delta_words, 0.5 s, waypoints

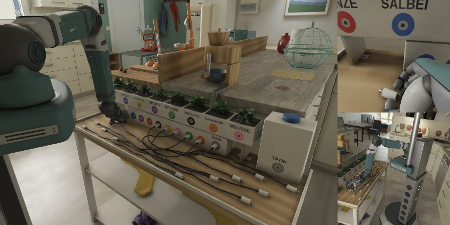R -283 505 1063, -45 78 43, 76 9 64, 12, tips 17 28 106, 18 66 107, 6 43 74. Base. Camera 504, 0 39 92, 100 1 0

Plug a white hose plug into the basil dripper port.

R left 1 down 2 near 1 tipaway 0 close 6t500500500i500493500m500500500
